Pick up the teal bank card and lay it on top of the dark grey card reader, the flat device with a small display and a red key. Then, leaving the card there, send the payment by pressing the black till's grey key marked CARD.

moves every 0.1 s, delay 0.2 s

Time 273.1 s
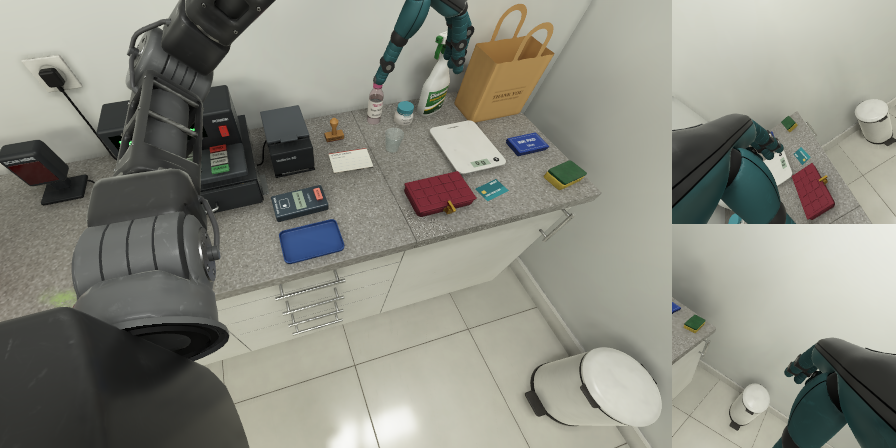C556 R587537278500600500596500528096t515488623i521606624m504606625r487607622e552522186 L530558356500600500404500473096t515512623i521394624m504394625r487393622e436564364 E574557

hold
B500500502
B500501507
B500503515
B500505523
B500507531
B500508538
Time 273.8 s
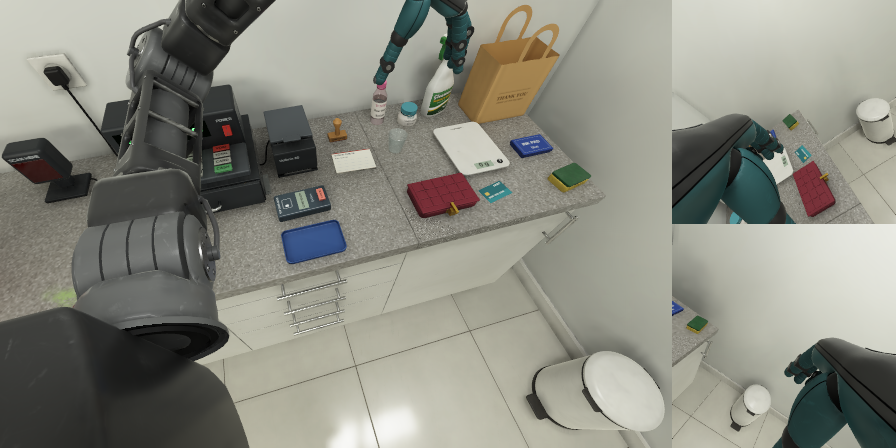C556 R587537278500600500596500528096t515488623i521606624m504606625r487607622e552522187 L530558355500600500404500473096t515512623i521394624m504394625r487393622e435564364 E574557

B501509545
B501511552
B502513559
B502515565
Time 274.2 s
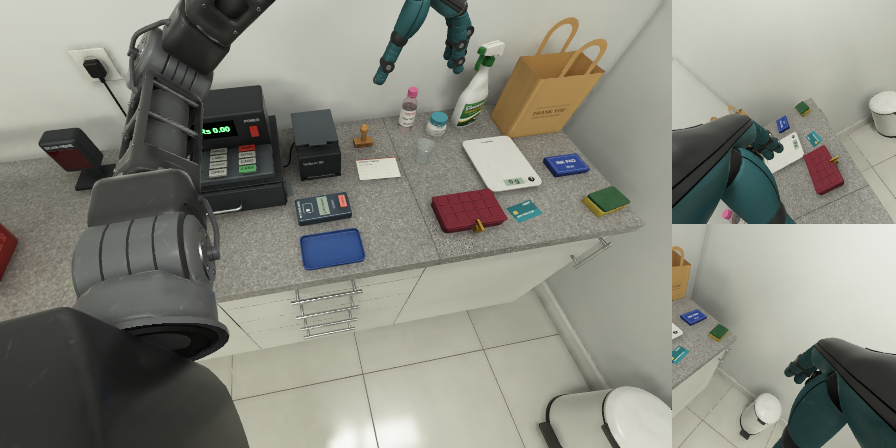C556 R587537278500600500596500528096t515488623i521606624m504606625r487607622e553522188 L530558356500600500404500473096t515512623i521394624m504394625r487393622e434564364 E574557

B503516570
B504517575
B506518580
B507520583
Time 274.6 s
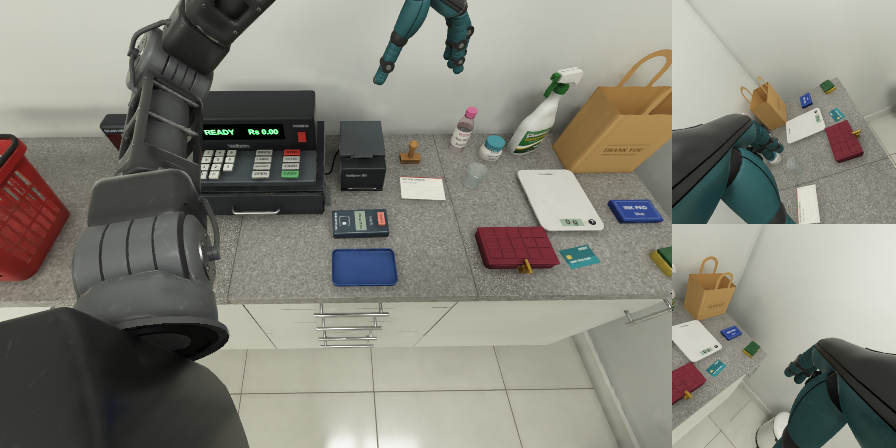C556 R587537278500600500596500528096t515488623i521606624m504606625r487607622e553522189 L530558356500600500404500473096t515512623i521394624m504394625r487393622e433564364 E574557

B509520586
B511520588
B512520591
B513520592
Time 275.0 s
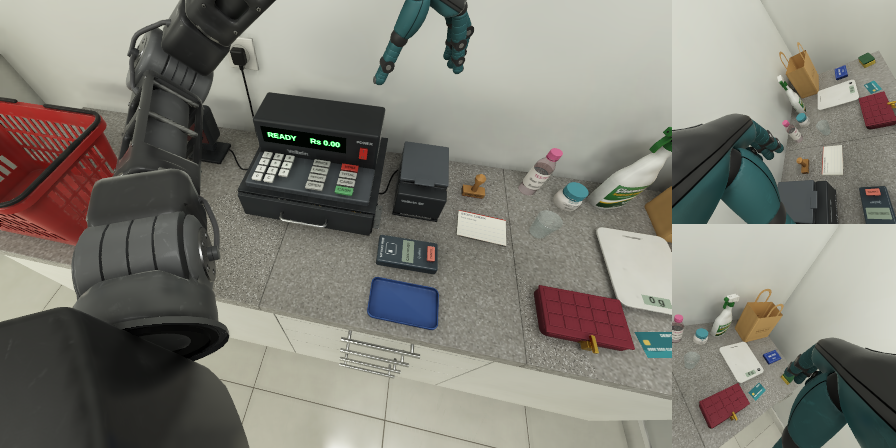C556 R587537278500600500596500528096t515488623i521606624m504606625r487607622e552522186 L530557356500600500404500473096t515512623i521394624m504394625r487393622e437564364 E574557

B515519592
B516518591
B516517590
B517516589
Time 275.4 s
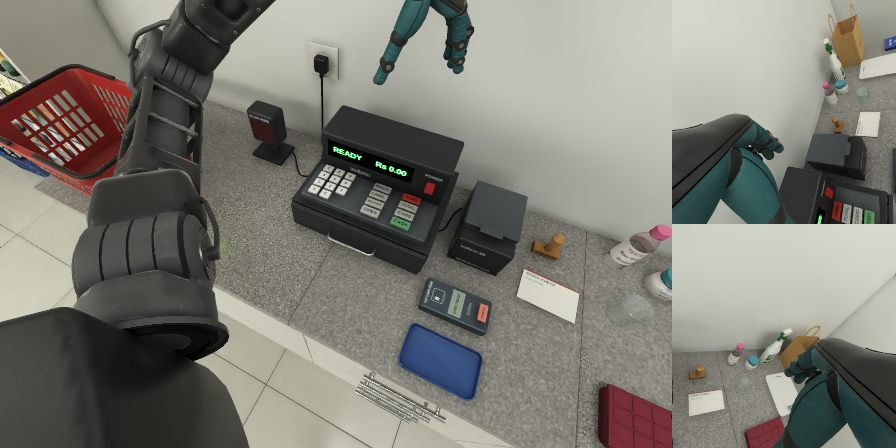C556 R587537278500600500596500528096t515488623i521606624m504606625r487607622e552522186 L530557356500600500404500473096t515512623i521394624m504394625r487393622e437564364 E574557

B518514586
B517512583
B516510579
B516508575
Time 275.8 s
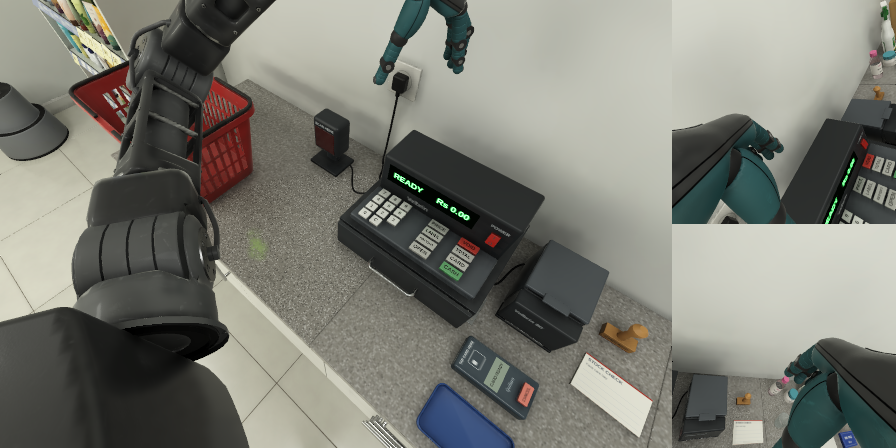C556 R587537278500600500596500528096t515488623i521606624m504606625r487607622e552522186 L530557356500600500404501473096t515512623i521394624m504394625r487393622e436564364 E574557

B515506570
B514505565
B512504559
B511504552
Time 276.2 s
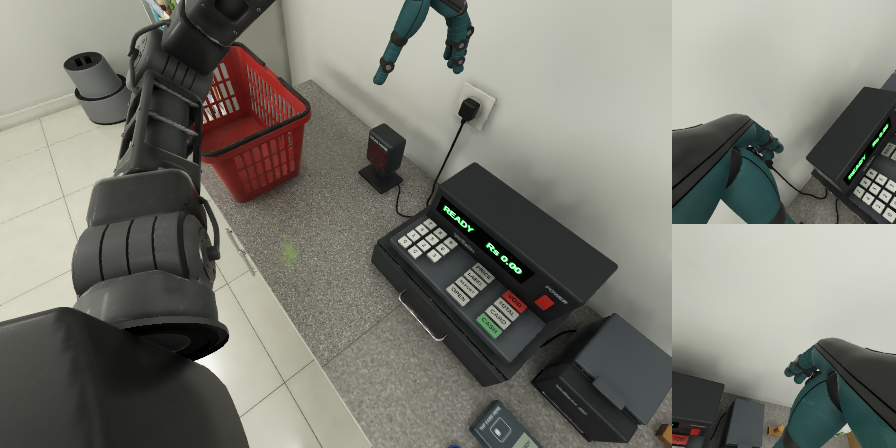C556 R587537278500600500596500528096t515488623i521606624m504606625r487607622e553522188 L530557356501600500404501473096t515512623i521394624m504394625r487393622e434564364 E574557

B509503545
B508501538
B506501531
B505501523
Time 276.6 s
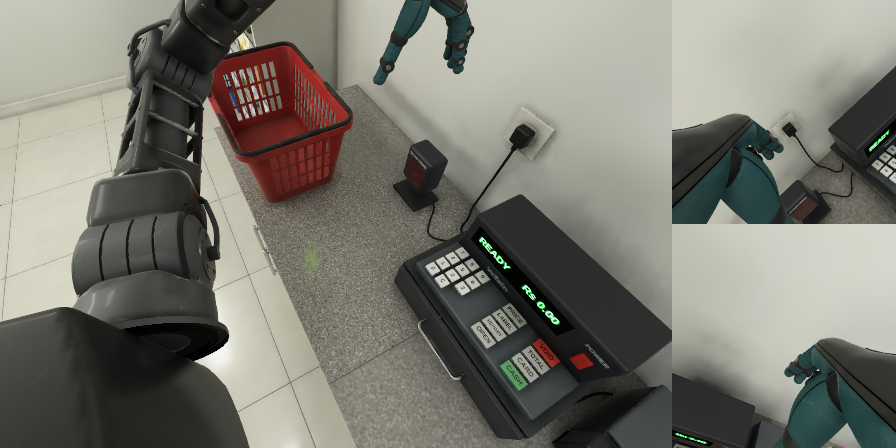C556 R587537278500600500596500528096t515488623i521606624m504606625r487607622e552522186 L530557356500600500404500473096t515512623i521394624m504394625r487393622e436564364 E574557

B503500516
hold
hold
hold
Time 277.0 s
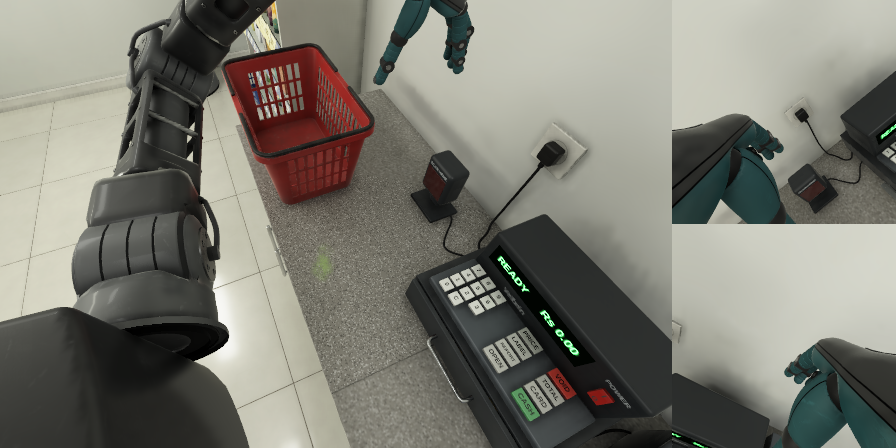C556 R587537278500600500596500528096t515488623i521606624m504606625r487607622e552522186 L530557356500600500404500473096t515512623i521394624m504394625r487393622e436564364 E574557

hold
hold
hold
hold
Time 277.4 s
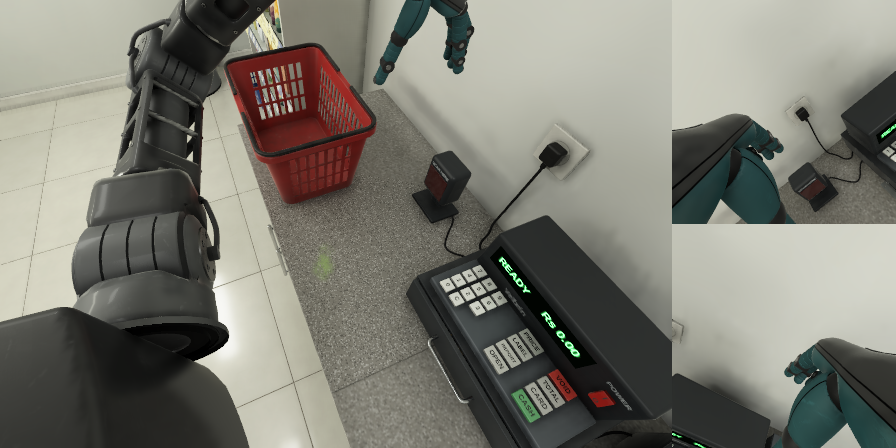C556 R587537278500600500596500528096t515488623i521606624m504606625r487607622e552522186 L530557356500600500404500473096t515512623i521394624m504394625r487393622e436564364 E574557

E497500
E483500
E460500
E430500
E401499
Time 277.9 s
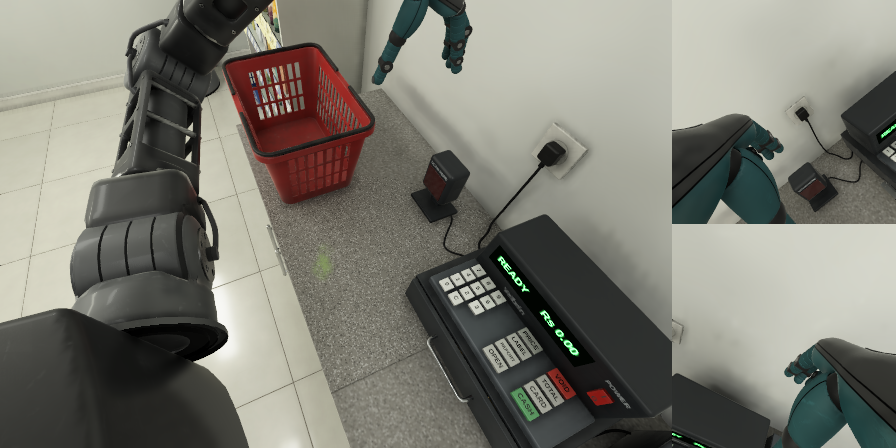C556 R587537279500600500596500529096t515488623i521606624m504606625r487607622e553522186 L529558356500600500404500472096t515512623i521394624m504394625r487393622e435564363 E573557

E374499
E351499
E334499
E322499
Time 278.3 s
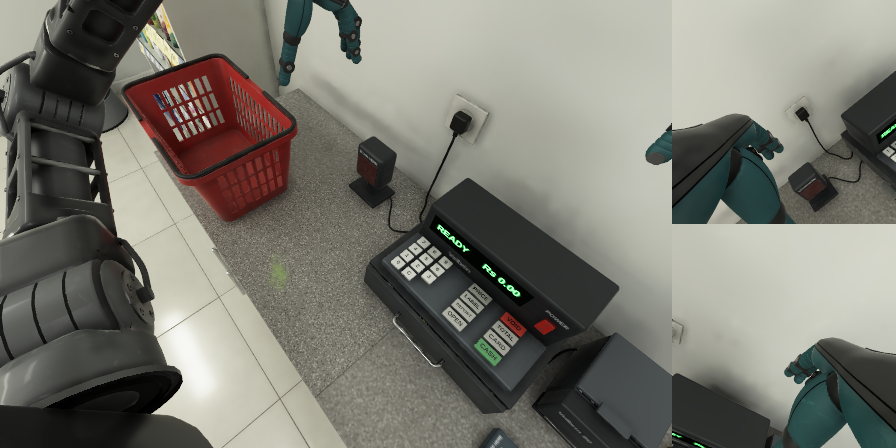C556 R561537310500600500576500565096t515488623i521606624m504606625r487607622e567522211 L477558357500600500423500436096t515512623i521394624m504394625r487393622e388564326 E549556

E318499
E320500
E329500
E344500
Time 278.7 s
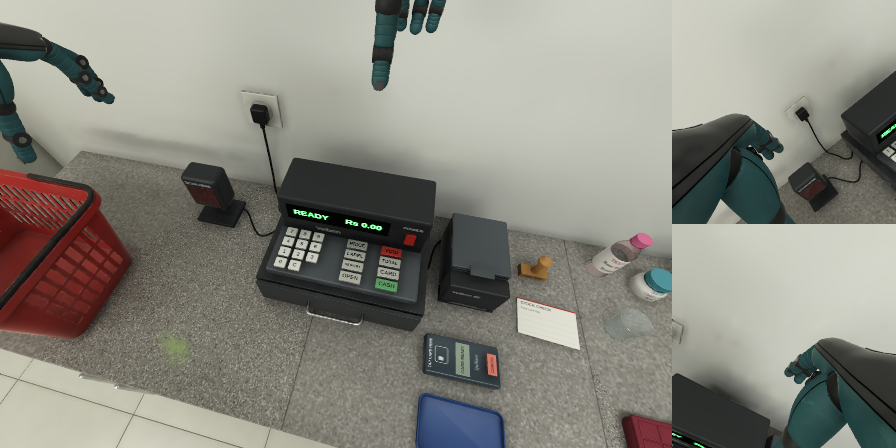C556 R496537331500600500515500599096t515488623i521606624m504606625r487607622e564522261 L401558312500600500484500401096t515512623i521394624m504394625r487393622e354564230 E508556

E365499
E391499
E421499
E452500
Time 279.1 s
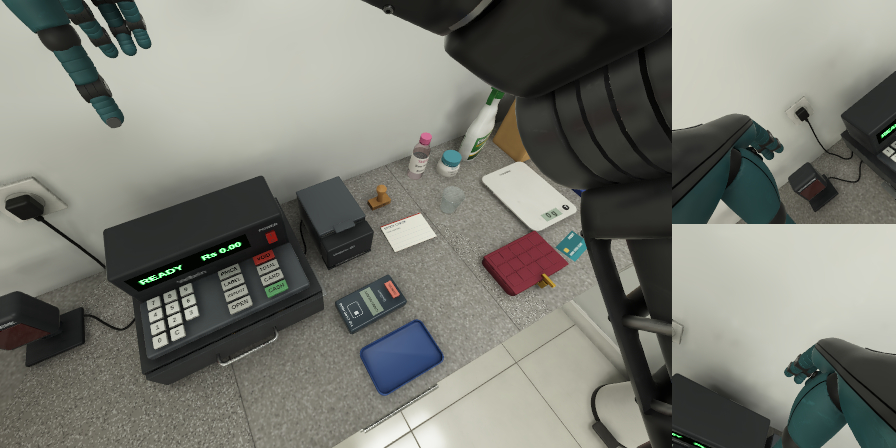C555 R438537310500600500453500588096t515488623i521606624m504606625r487607622e535522294 L373558238500600500546500411096t515512623i521394624m504394625r487393622e384564145 E472556

hold
hold
hold
hold
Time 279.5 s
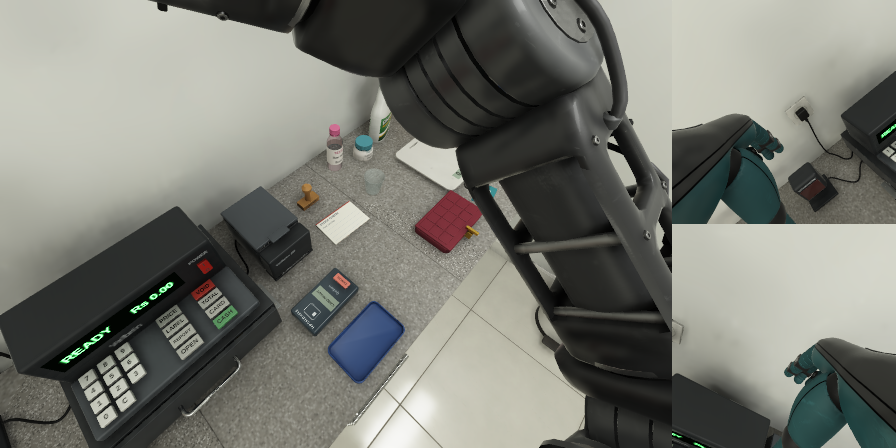C555 R423537295500600500435500576096t515488623i521606624m504606625r487607622e522522300 L375558211500600500564500423096t515512623i521394624m504394625r487393622e405564122 E460556

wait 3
Ri499500500m500493500r500499500
Ri497500500m500467494r500480501
Ri495500500m501445473r501448487
Rm502451457r502439457
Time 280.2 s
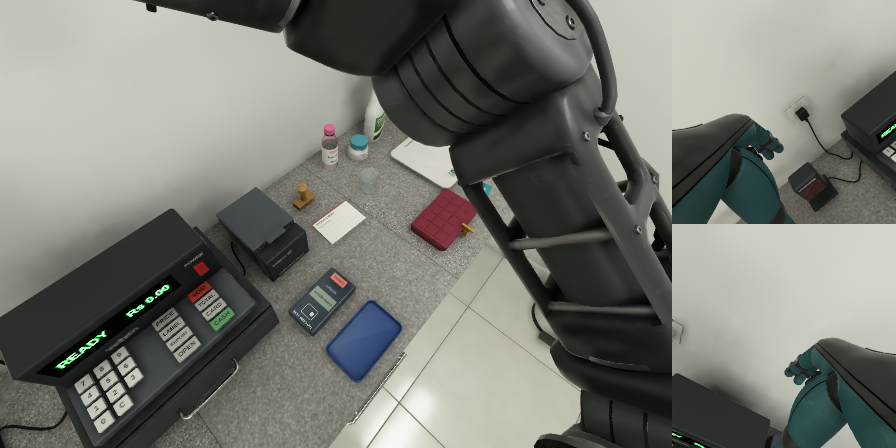C555 R423537295500600500435500576096t515488623i520606624m504600625r487605622e521522300 L375558211500600500564500423096t515512623i521394624m504394625r487393622e406564122 E459556

Ri497500500m502475462r502461448
Rm501493480r502488463
Rm500498493r501498488
Rm500500495r500500495
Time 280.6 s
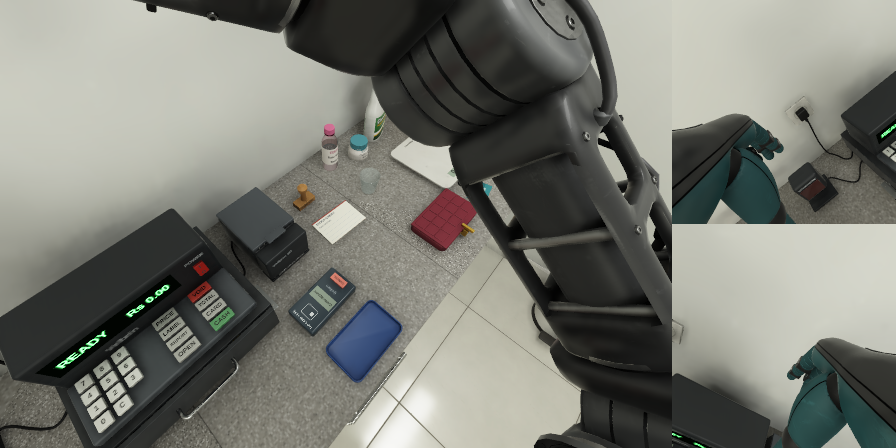C555 R423537295500600500435500576072t515488623i515605624m506544581r490540575e521522300 L375558211500600500564500423096t515512623i521394624m504394625r487393622e406564122 E459556

R501501501500501500500t500505501i500491501m500500496
R509506505500504500500t500512502i500484500
R519511511500508500500t500514501i500485496
R530518517499513501500t500511497i500488488
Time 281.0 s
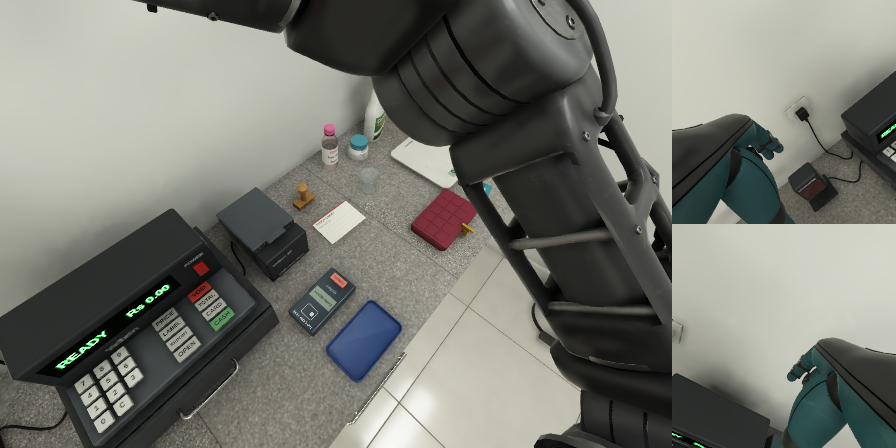C555 R423537295500600500436500577065t515491624i515598625m506544575r490540566e521522300 L375558211500600500564500423096t515512623i521394624m504394625r487393622e406564122 E459556

R537523521499517501500t500510491i500495492
R542526524499519501500t500508492i500499498
R544527525499520500500t500509501i500494500m500500499r500500499e536502521
R545527525499520500500t500499500i500499498m501500500r501500500e539498517
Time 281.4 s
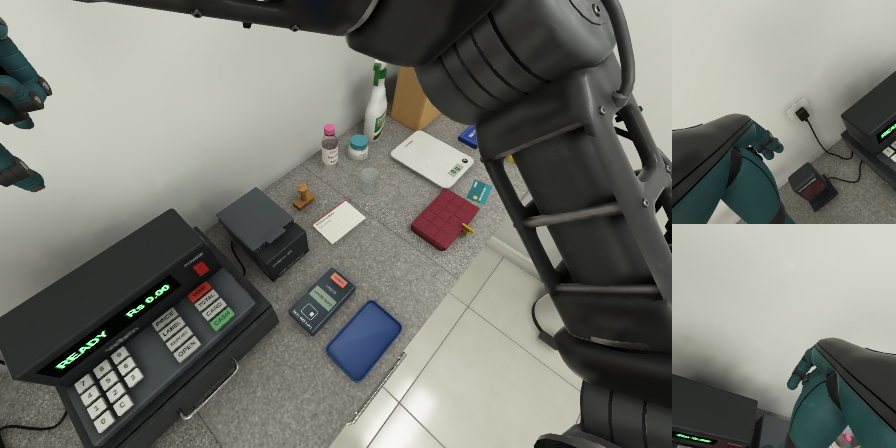C555 R435545302498600499451500587040t515508619i515583615m506544574r490540566e530524308 L375558211500600500564500423096t515512623i521394624m504394625r487393622e406564122 E459556

R545527525500520500500t500501496i500501500m500500501r501500500e540495512
R545527525500520501500t500508495i501495500m500500499r500500499e539496509
R544527525499520501500t501517496i502485498m500500497r500500497e537499509
R544527524499520501500t501516497i502483496e537498506
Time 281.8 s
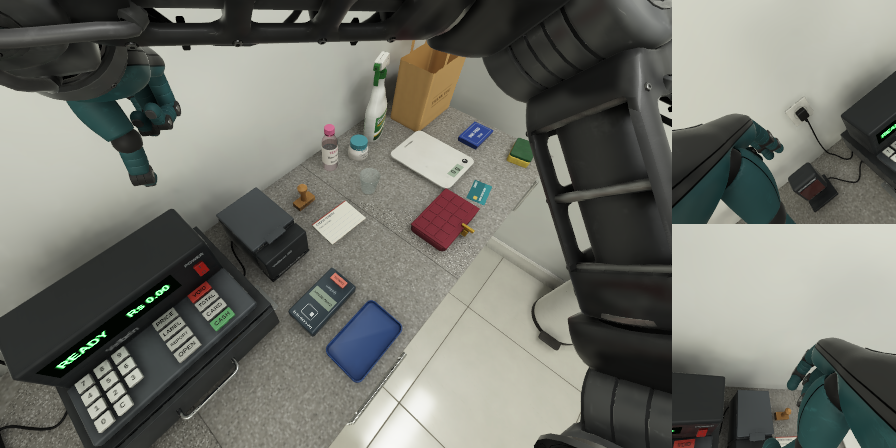C555 R453556312497600499477500597036t516512616i515582616m506543574r491540566e545524315 L375558211500600500564500423096t515512623i521394624m504394625r487393622e406564122 E459556

R544527525500520500500t501509497i501491497m500500497r500500497e535501506
R545528525500520500500t499488499i498512500m500500502r500500502e534505506
R545527525500520501500t499485497i498516500m500500503r500500503e534503503
R544527524500520501500t499486500i499513501e533504502
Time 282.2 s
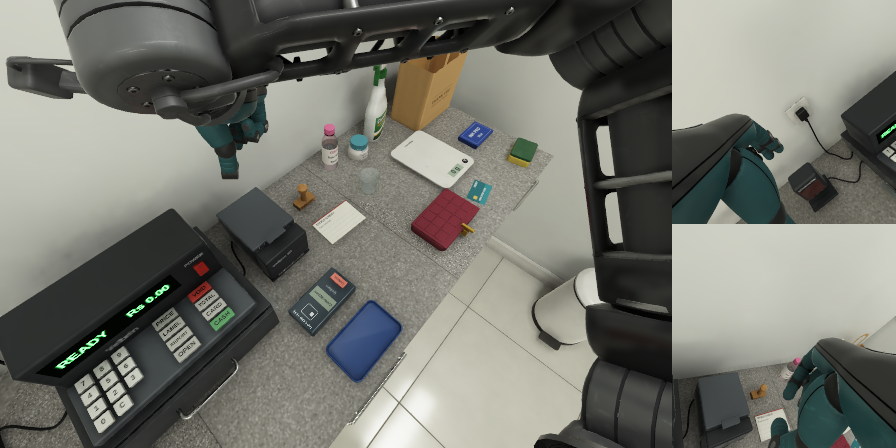C555 R471567322495600500505500600012t516528612i517566612m506544571r490540562e560523318 L375558211500600500564500423096t515512623i521394624m504394625r487393622e406564122 E459556

R544527524500520501500t499493501e531509504
R544528525500520501500t499497501e530516506
R545527525500520501500
R545527525500520500500
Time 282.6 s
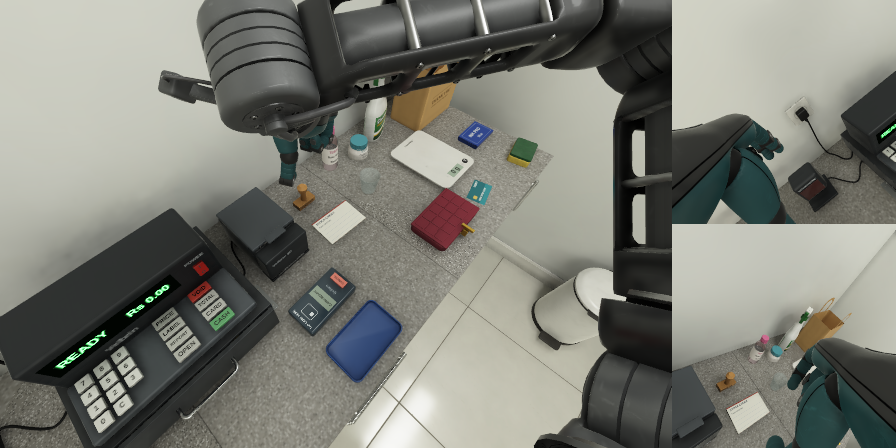C555 R489578331493600501532501595036t515511613i516582614m506544574r490540566e573526320 L375558211500600500564500423096t515512623i521394624m504394625r487393622e406564122 E459556

R544527525500520500500
R544528525501520501500
R544528524501520501500t501500500e530521500
R545528524501520501500e528520498
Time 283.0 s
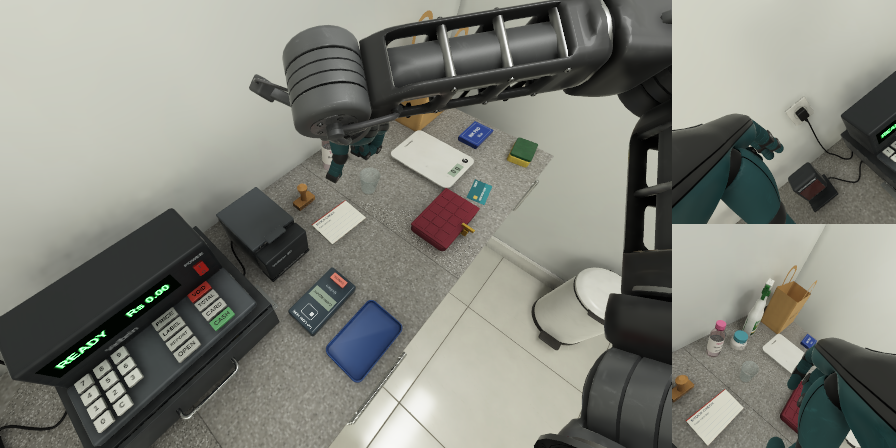C555 R507588341493600503557502582036t514511612i516582614m506544574r490540566e586534322 L375557211500600500564500423096t515512623i521394624m504394625r487393622e406564122 E459556

R544527525501520500500
R544527525501520500500
R544527525501520501500
R545528525501520501500
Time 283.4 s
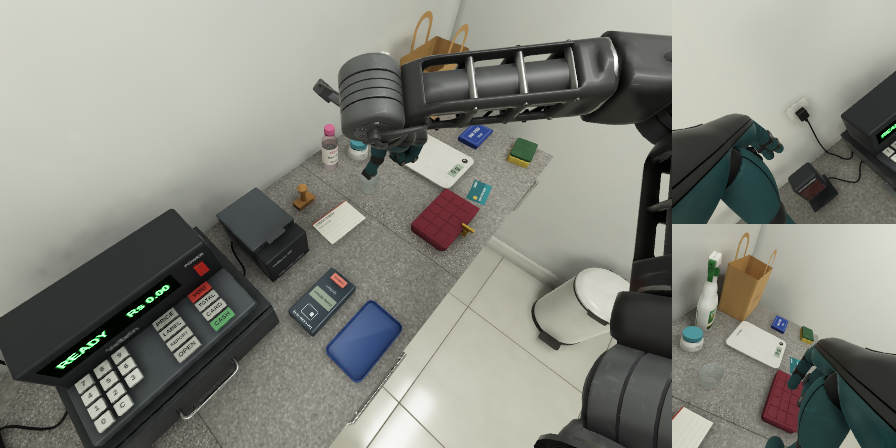C555 R525600351493600506577502564036t515511612i516582614m506544574r490540566e598543321 L375558211500600500564500423096t515512623i521394624m504394625r487393622e406564122 E459556

R545528525501520500500
R544528524501520500500
R544527524501520500500
R544527525501520501500
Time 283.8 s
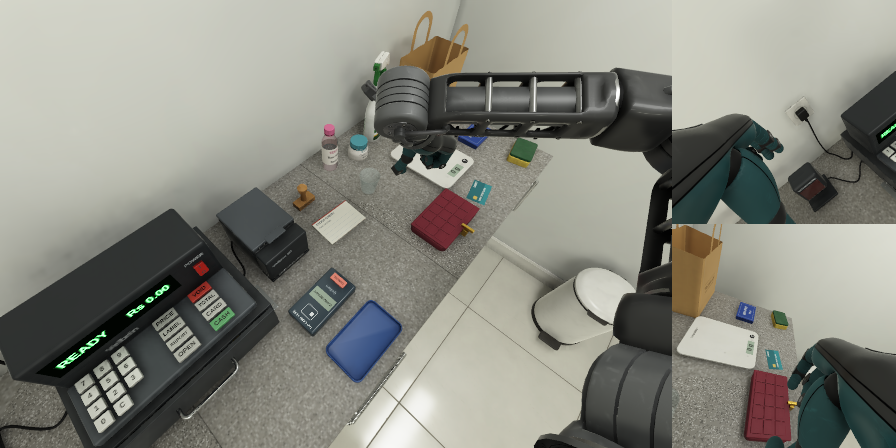C555 R543611361494599509592502540036t515511612i516582614m506544574r490540566e608553319 L375558211500600500564500423096t515512623i521394624m504394625r487393622e406564122 E459556

R544527525502520500500
R544528525502520500500
R544527524502520500500
R544527525501520500500e506513498
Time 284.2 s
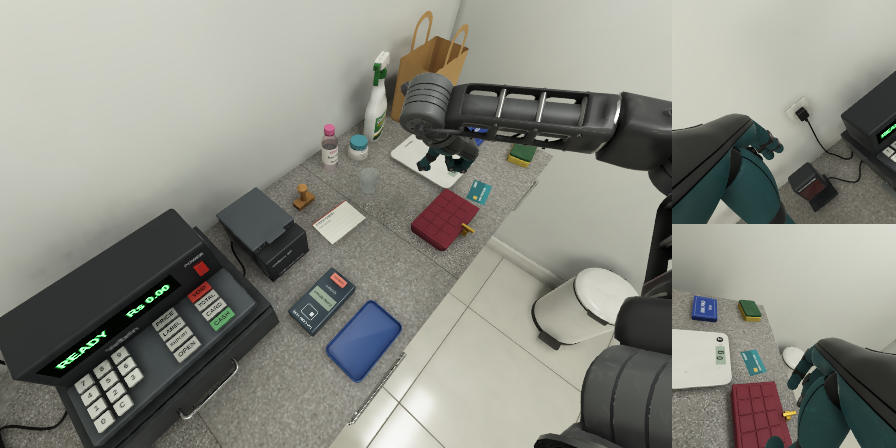C555 R561622371496599512599502513036t515511612i516582614m506544574r490540566e614561316 L375558211500600500564500423096t515512623i521394624m504394625r487393622e406564122 E459556

R543527524501520500500e501510500
R543529524501520500500
R542529524502520500500
R542530524502520499500
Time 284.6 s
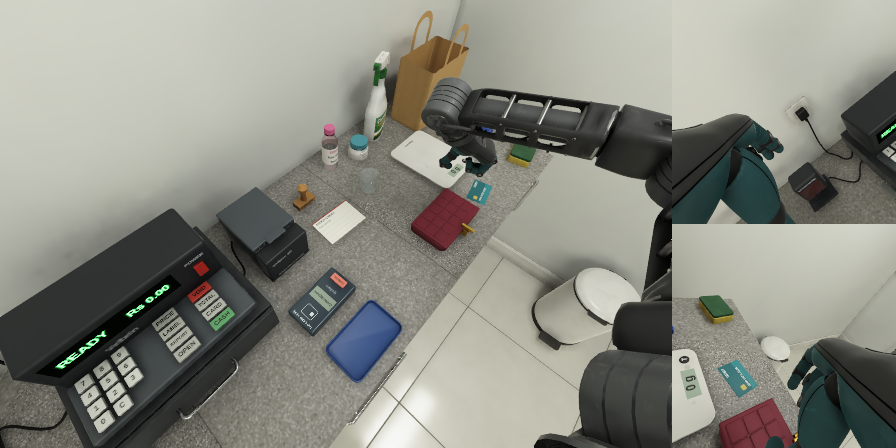C555 R579633381500599514599502485036t515511612i516582614m506544574r490540566e616565315 L375558211500600500564500423096t515512623i521394624m504394625r487393622e406564122 E459556

R541530524502519499500
R537529522502518500500
R534527519501516500500
R528524515501511500500
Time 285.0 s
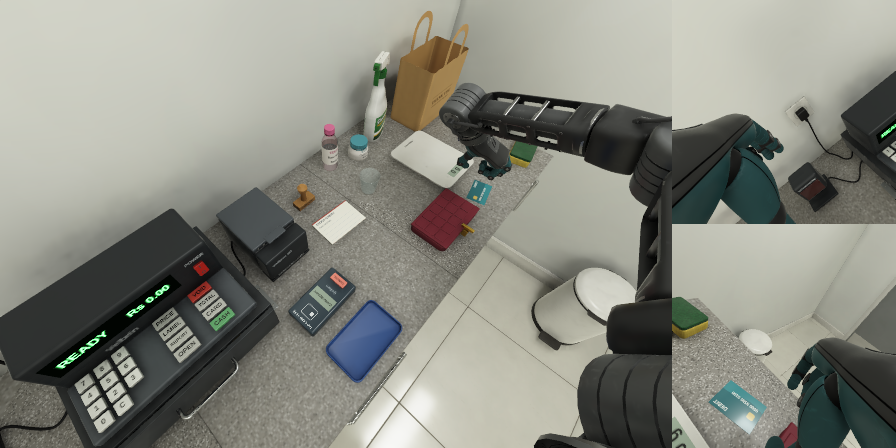C555 R596645391505599516591502459036t515511612i516582614m506544574r490540566e611566318 L375558211500600500564500423096t515512623i521394624m504394625r487393622e406564122 E459556

R523521513501506500500
R517517509
R512513507500501500500
R506507504
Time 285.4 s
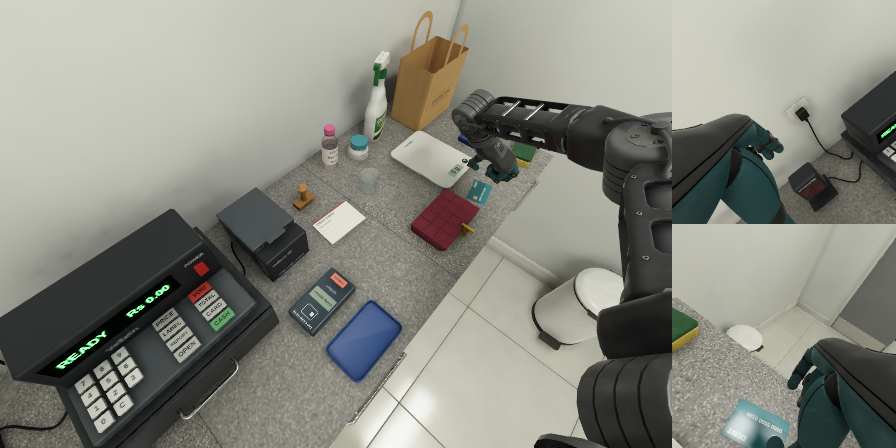C555 R607654397507598516585503447036t515511612i516582614m506544574r490540566e604569322 L375558211500600500564500423096t515512623i521394624m504394625r487393622e406564122 E459556

hold
R500500500
hold
hold
R500509499500499499500
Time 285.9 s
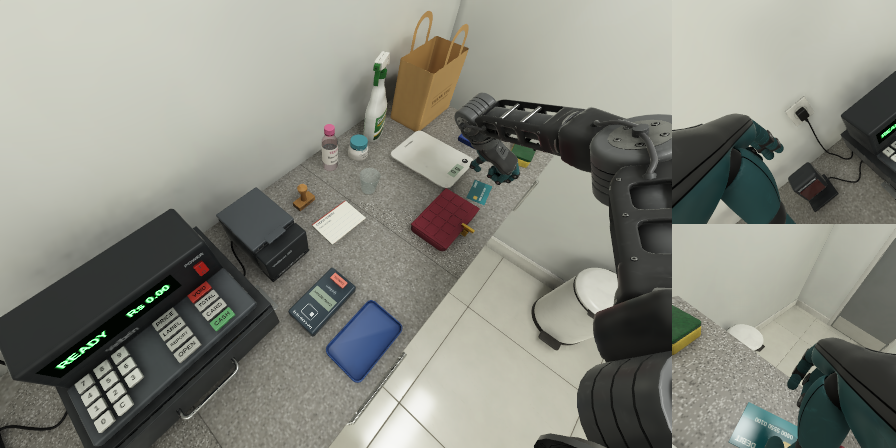C555 R609657398507598516584503446036t515511612i516582614m506544574r490540566e602571323 L375558211500600500564500423096t515512623i521394624m504394625r487393622e406564122 E459556

R499519498
R499526497
R499525497500499500500
R500522498
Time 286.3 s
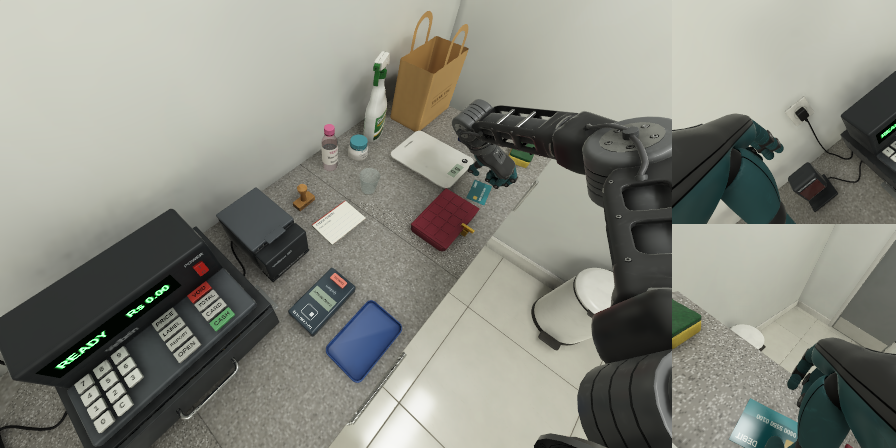C555 R609662397507598516585502447036t515511612i516582614m506544574r490540566e601572324 L375558211500600500564500423096t515512623i521394624m504394625r487393622e406564122 E459556

R499520499500499500500
R499517500
R500514500
R501510500
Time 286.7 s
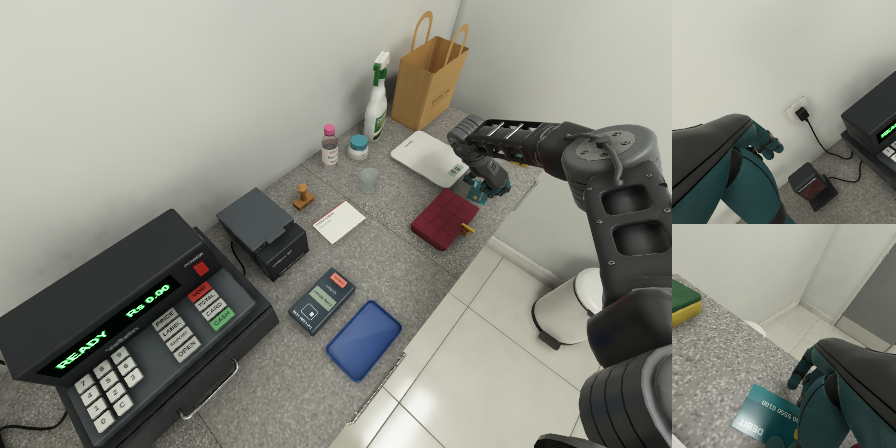C555 R608671397507598516586502448036t515511612i516582614m506544574r490540566e596577325 L375558211500600500564500423096t515512623i521394624m504394625r487393622e406564122 E459556

R501507500
R500507500i500501501
hold
Rt501499501
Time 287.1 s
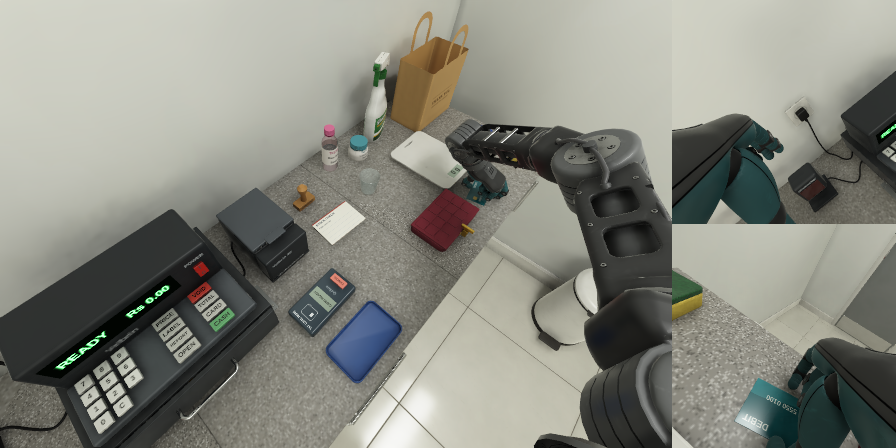C555 R609673397507598516585502448036t515512612i515582612m506544574r490540566e595579325 L375558211500600500564500423096t515512623i521394624m504394625r487393622e406564121 E459556

Ri500501502
Rt501499502
R500507498t502505495i501495495
R500507498501500501500
R500507498t501505496i501495497
R500505499i500501500
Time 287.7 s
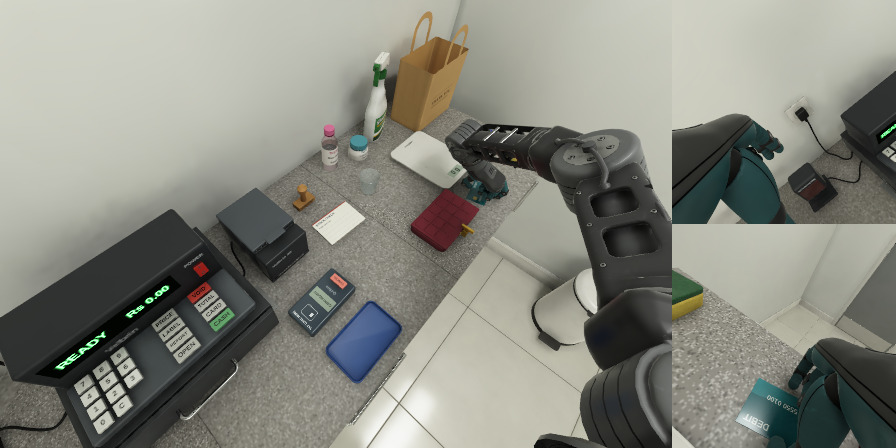C555 R609673397507598516585502448035t515512611i515581611m506544574r490540566e595579326 L375558211500600500564500423096t515512623i521394624m504394625r487393622e406564121 E459556

Ri500498500
Rt500505500i501495500m500500497r500500497
R500504499t500504500
Rm500500497r500500497
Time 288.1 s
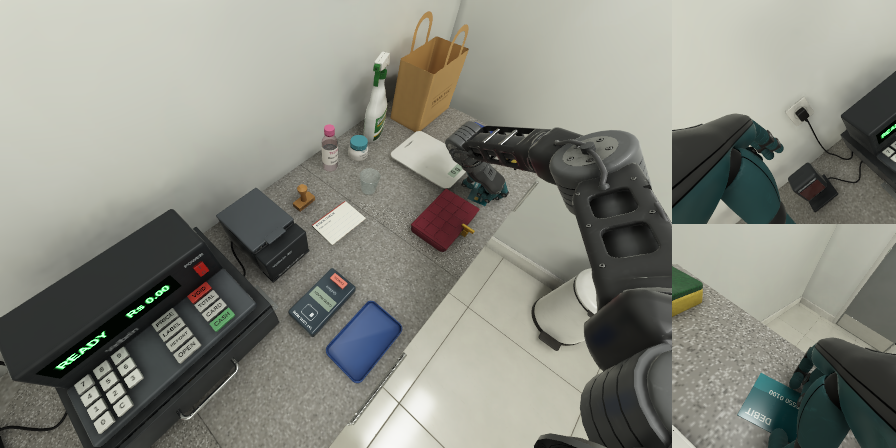C555 R609675397507598517585503448030t516516607i516579607m506544574r490540566e595579325 L375558211500600500564500423096t515512623i521394624m504394625r487393622e406564121 E459556

Rm500500497r500500497
hold
Rm500500497r500500497
hold
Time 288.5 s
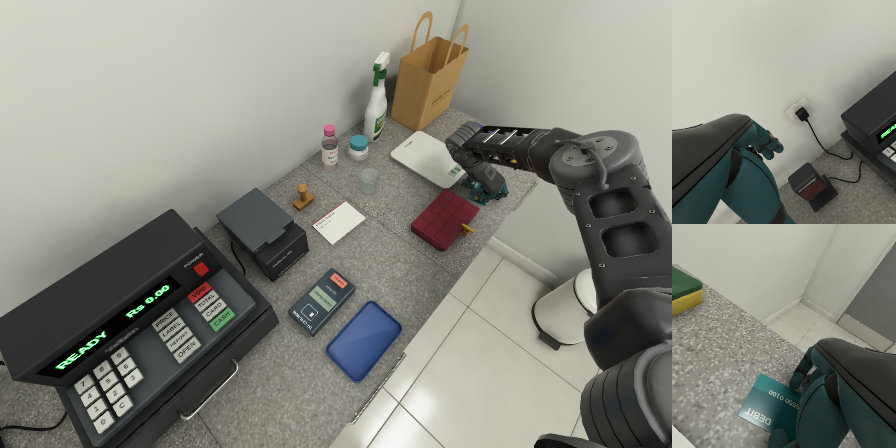C555 R609675397507598517585503448030t516516607i516579607m506544570r491540562e595579326 L375558211500600500564500423096t515512623i521394624m504394625r487393622e406564121 E459556

R500500499m500500497r500501497
R500495499
R500488499i500495500m500500497
R500480500r499501499e514491495
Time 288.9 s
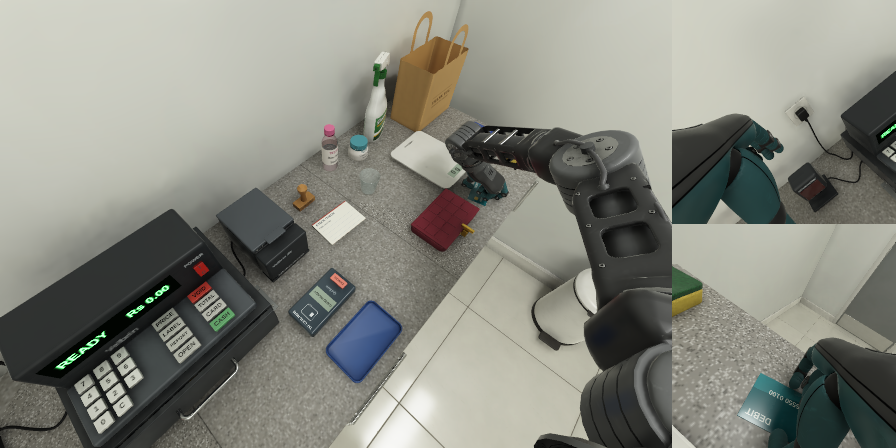C555 R609674397507598517585503448030t516516608i516578608m506544566r490541558e595579325 L375558211500600500564500423096t515512623i521394624m504394625r487393622e406564122 E459556

R500473500m500501498e518490493
R499469499r500501499e519489492
R495465496
R489463492
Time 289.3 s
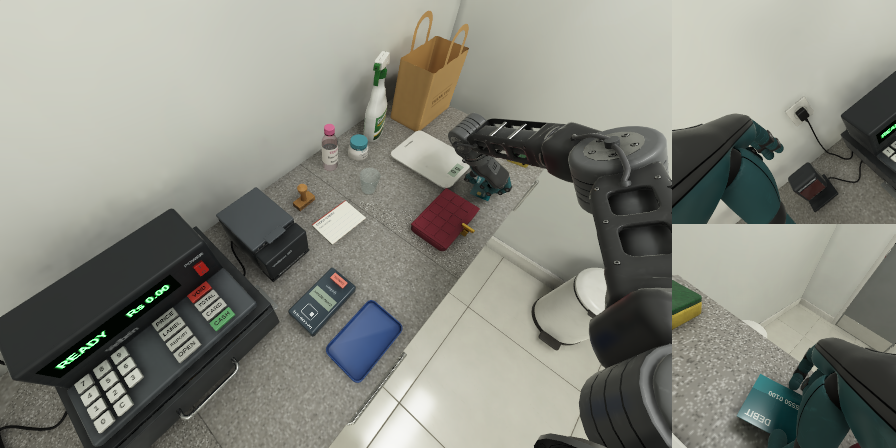C555 R609667397507598517585503448030t516516608i516578608m506544564r490542557e600576324 L375558211500600500564500423096t515512623i521394624m504394625r487393622e406564122 E459556

R479466483500501500500
R469473475500502500500
R460483469500502500500
R455492466500502500500
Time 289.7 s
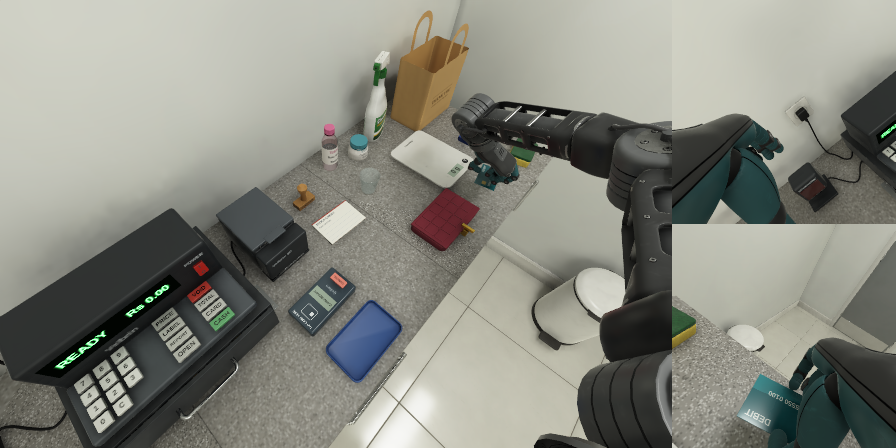C555 R604653393507598517585503448031t516516608i516578608m506545563r490542556e608571320 L375557211500600500564500423096t515512623i521394624m504394625r487393622e406564122 E459556

R453498463499502500500
R452500462499503500500
R452500462
R451500463499502500500e489495508
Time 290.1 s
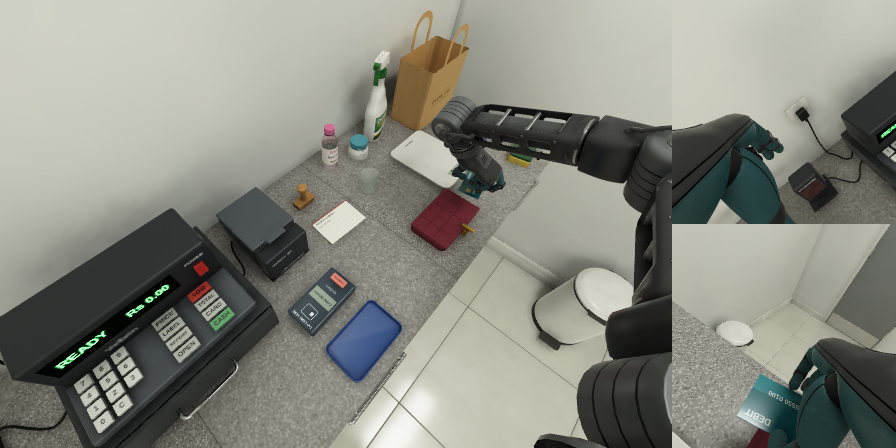C555 R587648380507598517584504445031t516516608i516578608m506545563r490542556e612569318 L375557211500600500564500423096t515512623i521394624m504394625r487393622e406564122 E459556

R452500463499502500500e485494510
R452500463499503501500e482496512
R453501463e481499511
R452500463499502500500e477498512
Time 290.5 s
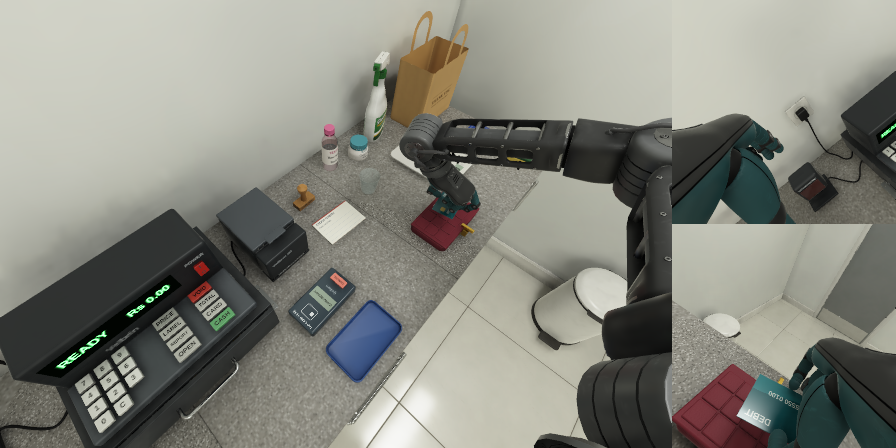C555 R568649365508598517582503443031t516516608i516578608m506545563r490542556e608569320 L375558211500600500564500423096t515512623i521394624m504394625r487393622e406564122 E459556

R452499463500502500500e473498512
R452499463500503500500e470499512
R453500463e468500512
R453500463499502501500e465501511
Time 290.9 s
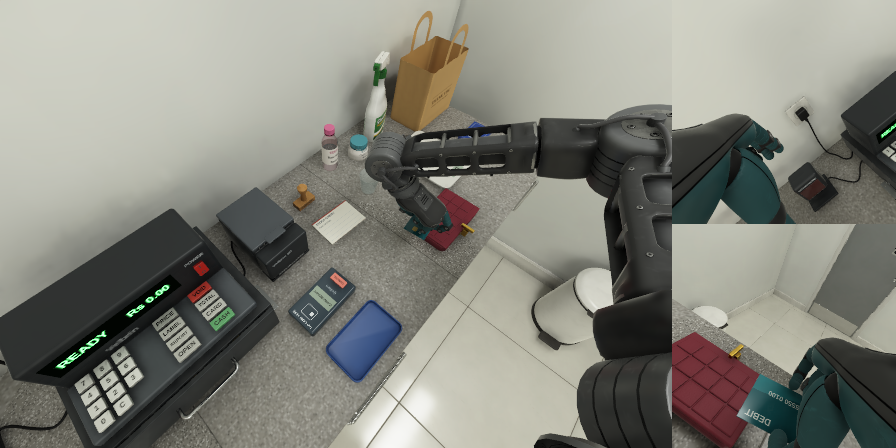C555 R549648350508598516580503440031t516516608i516578608m506545563r490542556e599568325 L375558211500600500564500423096t515512623i521394624m504394625r487393622e406564122 E459556

R452500463499502501500e463501510
R452499463499503501500
R452499463
R453499463500502500500
